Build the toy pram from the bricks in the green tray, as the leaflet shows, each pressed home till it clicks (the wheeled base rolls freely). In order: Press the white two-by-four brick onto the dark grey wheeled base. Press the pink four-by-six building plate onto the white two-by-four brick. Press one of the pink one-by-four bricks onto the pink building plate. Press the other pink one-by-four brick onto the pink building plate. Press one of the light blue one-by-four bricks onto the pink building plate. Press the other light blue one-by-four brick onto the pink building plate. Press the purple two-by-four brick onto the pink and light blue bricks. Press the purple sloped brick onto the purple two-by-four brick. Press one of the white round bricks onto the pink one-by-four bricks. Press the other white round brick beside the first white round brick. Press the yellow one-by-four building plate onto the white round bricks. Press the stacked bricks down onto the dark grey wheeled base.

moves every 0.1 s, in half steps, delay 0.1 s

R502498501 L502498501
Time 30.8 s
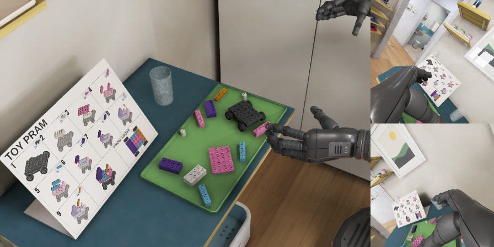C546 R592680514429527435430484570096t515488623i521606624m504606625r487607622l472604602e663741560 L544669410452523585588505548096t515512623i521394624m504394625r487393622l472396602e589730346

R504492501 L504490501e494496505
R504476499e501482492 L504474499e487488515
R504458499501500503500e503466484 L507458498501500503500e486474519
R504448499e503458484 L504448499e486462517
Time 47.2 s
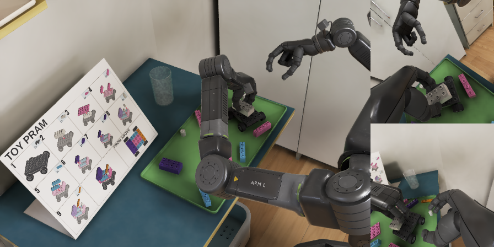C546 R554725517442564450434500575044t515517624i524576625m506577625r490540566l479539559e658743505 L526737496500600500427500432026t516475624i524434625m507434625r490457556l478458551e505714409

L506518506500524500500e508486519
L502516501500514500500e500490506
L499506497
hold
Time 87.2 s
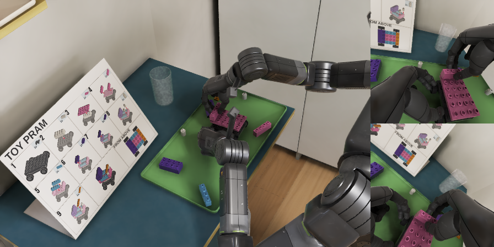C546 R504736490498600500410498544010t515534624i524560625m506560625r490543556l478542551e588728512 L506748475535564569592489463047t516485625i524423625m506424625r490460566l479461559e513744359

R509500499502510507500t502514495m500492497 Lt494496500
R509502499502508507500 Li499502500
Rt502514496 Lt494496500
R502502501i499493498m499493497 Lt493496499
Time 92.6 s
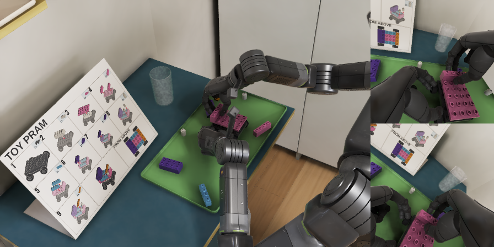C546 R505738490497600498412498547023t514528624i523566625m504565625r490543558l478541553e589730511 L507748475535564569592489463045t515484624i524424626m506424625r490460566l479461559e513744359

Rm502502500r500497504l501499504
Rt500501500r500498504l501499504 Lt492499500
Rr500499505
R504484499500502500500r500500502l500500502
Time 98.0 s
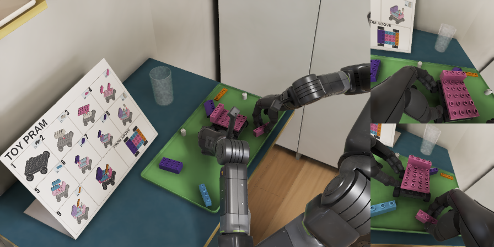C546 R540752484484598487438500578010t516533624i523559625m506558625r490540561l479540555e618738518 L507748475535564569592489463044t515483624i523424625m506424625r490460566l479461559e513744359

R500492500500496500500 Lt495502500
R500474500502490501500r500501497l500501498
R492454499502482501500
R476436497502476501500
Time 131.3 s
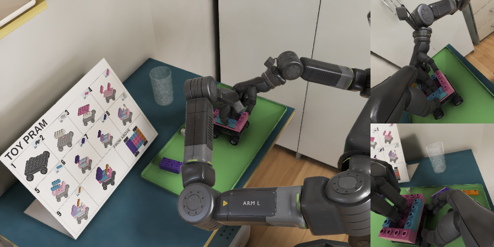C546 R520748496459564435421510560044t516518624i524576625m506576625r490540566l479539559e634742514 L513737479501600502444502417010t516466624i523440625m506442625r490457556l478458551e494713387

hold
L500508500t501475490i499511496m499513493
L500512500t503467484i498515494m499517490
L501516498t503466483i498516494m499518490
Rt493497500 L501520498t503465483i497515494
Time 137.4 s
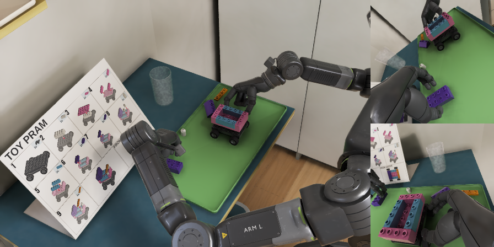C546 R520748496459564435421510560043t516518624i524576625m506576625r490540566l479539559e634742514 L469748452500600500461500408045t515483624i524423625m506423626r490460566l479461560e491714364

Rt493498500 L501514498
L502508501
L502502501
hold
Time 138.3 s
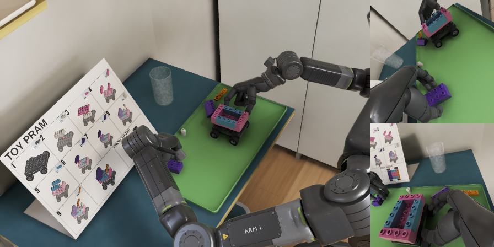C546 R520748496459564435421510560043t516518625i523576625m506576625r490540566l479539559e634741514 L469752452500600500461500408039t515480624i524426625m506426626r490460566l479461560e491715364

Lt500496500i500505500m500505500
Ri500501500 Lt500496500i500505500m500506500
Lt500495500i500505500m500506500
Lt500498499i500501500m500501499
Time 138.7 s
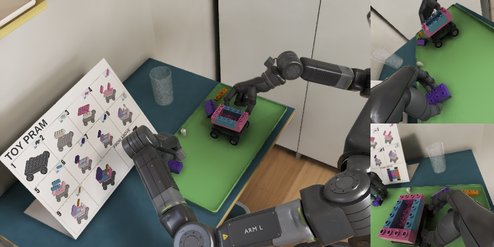C546 R520748496459564435421510560044t516517624i523575625m506576625r490540566l479539559e634742514 L469752452500600500461500408030t515477625i524432625m506432626r490460566l479461560e491715364

Lt500489498i499503499m500504498r500500499l500500498
Lt501482495i499507498m500507497r500500497l501500497
Lt502479494i499509497m500509496
Ri500502500 Lm500510496r500500497l501499497
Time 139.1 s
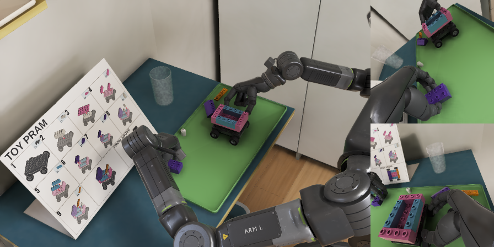C546 R520748496459564435421510560044t516517624i524576625m506576625r490540566l479539559e634742514 L469752452500600500461500408027t515475624i523433625m506433625r490460565l479461558e491715364

Li499511497m500511496r500500497
Ll500500498
Lr500500497l500500498
L503494499500498500500
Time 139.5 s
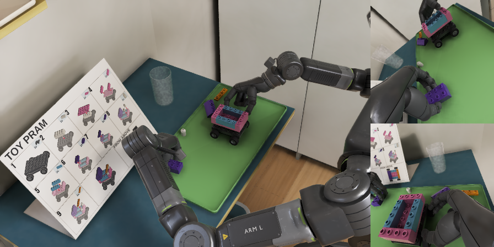C546 R520748496459564435421510560044t516517624i524576625m506576625r490540566l479539559e634742514 L469752452500600500461500408026t515474624i524433625m507433625r490460561l479460555e491715364

Rt494498500 L502478501500488500500t501480494r500499497l500499498
L505462504500478500500
L512450510500468500500
L522448517500462500500t502480494r499499498l500499498e492478487
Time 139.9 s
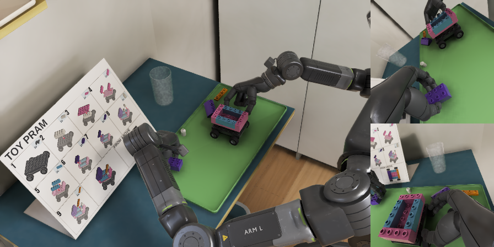C546 R520748496459564435421510560044t516518624i524576625m506576625r490540566l479539559e634742514 L469748452500600500469500405026t515475624i524433625m507433625r491459558l479460553e491714362

L529450526500462500500e493480496
L537454535500462500500
L542460541501460498500r500498499
L544466541501460498500
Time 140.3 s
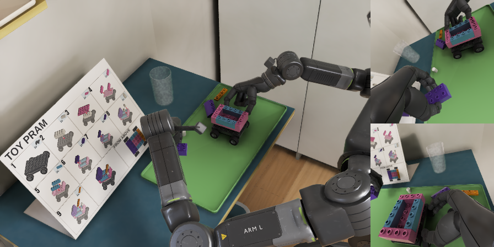C546 R520748496459564435421510560044t516518624i524576625m506576625r490540566l479539559e634741514 L475738458500600500496500400026t515475624i524433625m507433625r490459556l478459551e490710362

L545470542500462500500
Rt493498501 L547472542500462500500
Ri500501501 L547476542500460500500
Ri500501501 L547480544500460500500
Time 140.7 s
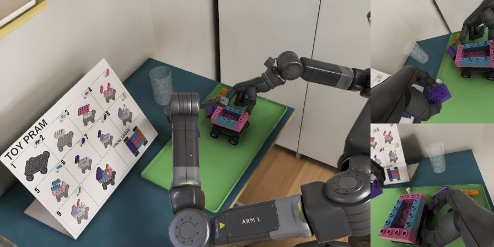C546 R520748496459564435421510560043t516518624i524576625m506576625r490540566l479539559e634741514 L484731467500600500525500403026t515475624i524433625m507433625r490457556l478459551e489709369

Ri500499500 L547480544502460501500
L547484544500460500500
Rt493498499 L549486545500460500500
L549488545500462500500
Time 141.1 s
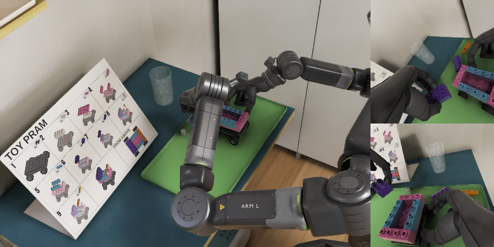C546 R520748497459564435421510560044t516518625i524577626m506576625r490540566l479539559e634741514 L494728476500600500552500415026t515475624i524433625m507433625r490457556l478459551e491708383

Rt493498499 L547492542500462500500
L542498539500462500500e519476567
L536504532502462501500e511460556
L524510522502464501500e509460543
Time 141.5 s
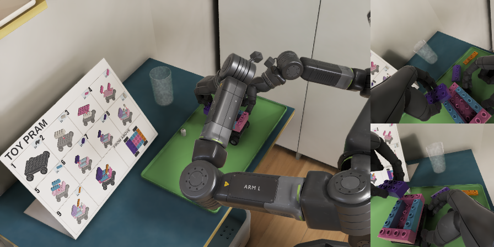C546 R520748496459564435421510560044t516517625i524576625m506576625r490540566l479539559e634742514 L504726486500600500574500433026t515475624i524433625m507433625r490457556l478459551e495706399

Rt493498499 L513518511501472498500e508476528
L506518502501480498500e506490514
Rt493499499 L501512496500490500500e503498505
L501502498
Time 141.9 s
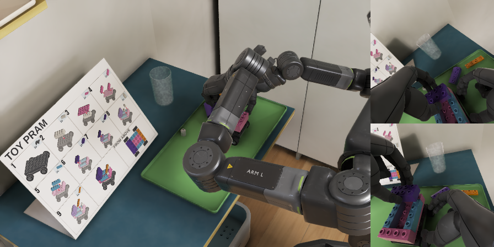C546 R520748496459564435421510560045t516516624i524576625m506576625r490540566l479539559e634742514 L507730489500600501587500450026t515475624i524433625m507433625r490457556l478459551e497700406

hold
L501498498
Lt503480494l500499500
Rt493500500 L499498496501500498500
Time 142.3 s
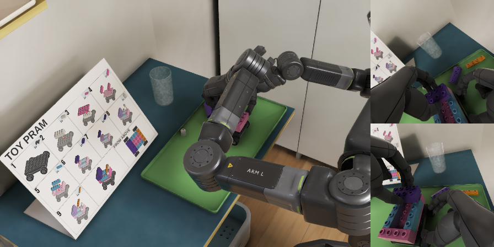C546 R520748496459564435421510560045t516516624i524576625m506576625r490540566l479539559e634742514 L508731489500600501587500451026t515475624i524433625m507433625r490457556l478459551e497700406

L498500493
L499502496
Rt493500500i499501500 L499504497
L501506498
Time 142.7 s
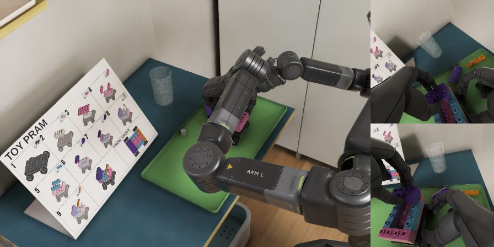C546 R520748496459564435421510560045t516517624i524576625m506576625r490540566l479539559e634742514 L507731489501600501587500451026t516475624i524433625m507433625r490457556l478458551e497700405

L501506496502500501500
L501504498
L501504498
hold
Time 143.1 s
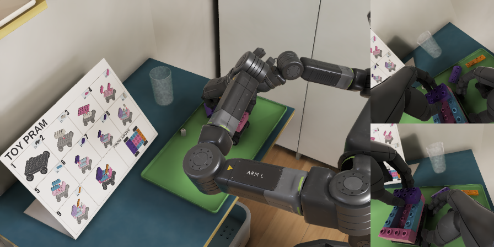C546 R520748496459564435421510560044t516518625i523577625m506576625r490540566l479539559e634742514 L507732489500600502587501451026t516475624i524433625m507434625r490457556l478458551e497701405

Rt493499499i500499500
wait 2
L501502498
L499500497
L499500497501502496500
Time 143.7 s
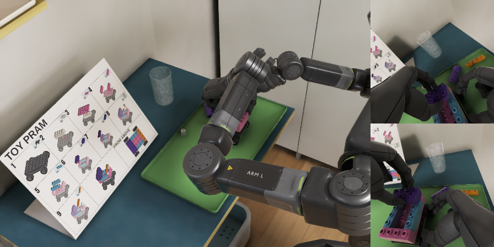C546 R520748496459564435421510560044t516517624i524577625m506576625r490540566l479539559e634742514 L507732489500600502587501451026t516475624i524433625m507434625r490457556l478458551e497701405

L497500497504504495500
hold
Rt493500500 L499502497500502500500
Ri500499500 L501502498
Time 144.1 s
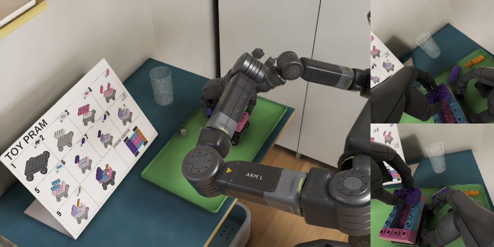C546 R520748496459564435421510560045t516517624i524576625m506576625r490540566l479539559e634742514 L507732489503600503586499450026t517475624i524433625m507434625r490457556l478458551e496702403

L501504498
hold
hold
L501508498t501476492i498512496m499511496
L501514498t503465486i497518494m499517493
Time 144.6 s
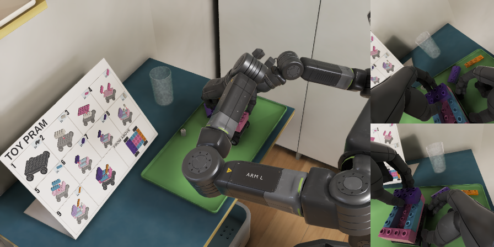C546 R520748496459564435421510560044t516517624i524576625m506576625r490540566l479539559e634742514 L507732489502600503586500449026t517475624i524433625m507434625r490457556l478458551e496702403

L501518498t503463485
L499522497i498518494m499517493
L499526497
Ri500501500 L499524497
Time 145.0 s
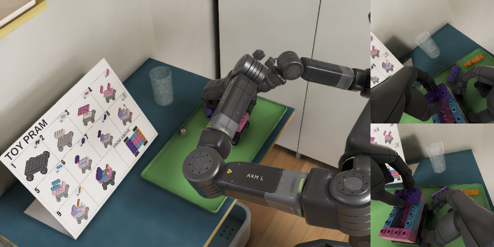C546 R520748496459564435421510560043t516518624i524576625m506576625r490540566l479539559e634742514 L507733489502600504586500449025t516474624i523434625m507434625r490457556l478458551e497703403

L499526497
L499524497
L499518497
L499510497
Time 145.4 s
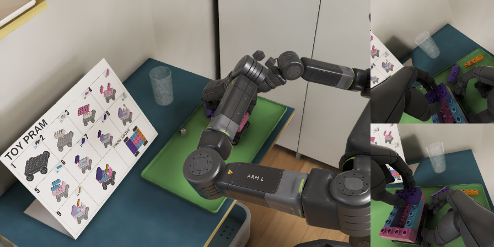C546 R520748496459564435421510560043t516518624i524577625m506576625r490540566l479539559e634742514 L507733489502600504586501449025t516474624i524434625m506434624r490457556l478458551e497703403

Rt493497499 L499504497
L501500498
hold
hold
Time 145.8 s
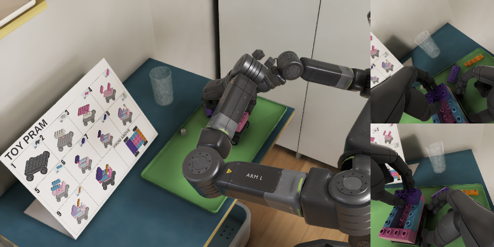C546 R520748496459564435421510560044t516517624i524576625m506576625r490540566l479539559e634742514 L507733489502600503586500449025t516474624i524434625m507434625r490457556l478458551e497703403

Rt493495500i500504500m500503500 Lt502471490i498514496m499514495
Rt493488500i500511500m500509500 Lt500490498i499505499m500505499
Rt492482499i499517499m500512500 Lt500501500i500499500m500499500
Rt492482499i500510500 Lt500501500
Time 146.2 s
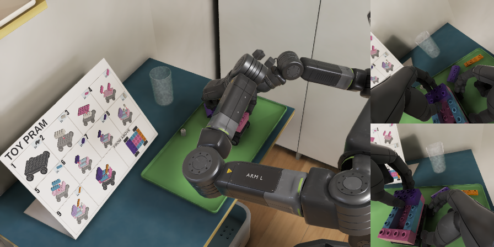C546 R520748496459564435421510560055t516513624i524583625m506582625r490540566l479539559e634742514 L508733489502600503586500449027t516476624i524434625m506434625r490457556l478458551e497703403

Rt493486498m500505500 Lt500500499i500497500m500497500
Ri500499501 Lt500501500i500497500m500497500
Rt499499500i500499500 Lt500505500i500494500m500494500r500501501l500501501
Rt504503502i500499500m500499500 Lt500507500i500492500m500492500r500501502l501503503
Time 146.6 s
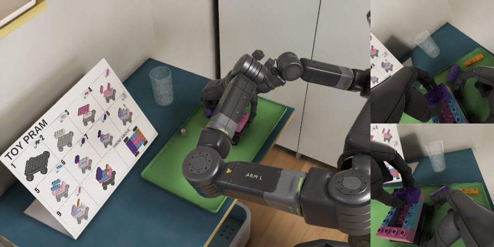C546 R520749496459564435421510560078t509496623i524590626m506589625r490540566l479539559e634742514 L507733489502600503586499449032t516478624i524430625m507431625r490457556l478458551e497703403

Rt506514502i500495500m500495499r500500498l500500499 Lt499505500i500495500m500494500r500502506l501503504
Rt506524501i499490500m500491499r500500497l500500497 Lr500501504l501501505
Rm500492499 Lr500503504l500500504
Rt501511500i499492500m500495500r500500497 L499498497r500501505l500500502
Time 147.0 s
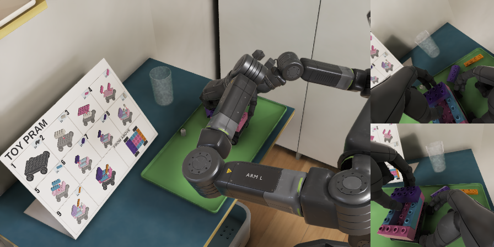C546 R520748496459564435421510560061t515509625i524587625m506582624r490540564l479539557e634742514 L507733489502600503586500449044t515483624i524424625m507424625r490459561l479461556e497703403

R501500498t500501500i499496500m500501501r500500497l501501498 L499494497501500498500t500499500l500500502
R501488503503496499500t500499500 L499476496503500497500r500499503
R504476508505488497500r500501498l500501498 L500458494506498495500l500500502
R497476510510478495500t499496499i500502500m500505500r500500503l500500502 L499458477516496488500r500500501e484494470
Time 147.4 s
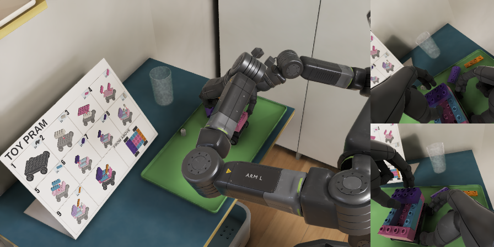C546 R521747497461565435419510558056t516511625i523583625m506582625r490540561l479540555e634741515 L507730489504600504586499449044t515483624i524424625m507424625r490460565l478461558e496702403

R491482508513468494500t499494499i501506500m500507500 L496470459527492481500l501500501
R486488506514464494500 L494490446530490478500
R484490505514464494500m500504500r500500502l500500502 L495504444530492478500
R483492507514464494500i500501500r500500502 L496514446532492479500
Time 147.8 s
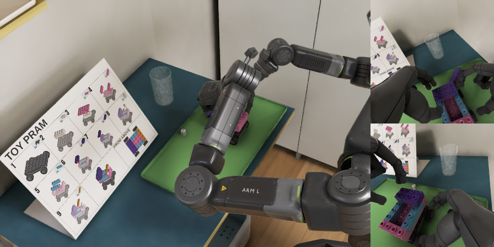C546 R519744499479573434408509539068t515506624i524588625m506588625r490540564l479540557e627735521 L507726481516596523589496454044t515483624i524424625m507424625r490460566l479461559e492705392

R483492507516464497500l500500502 L497522449534492479500
R483492507515464499500 L498534455532490479500
R481492507517464499500l500499501 L499540462532490479500
R481494508516464501500 L502544473533492481500
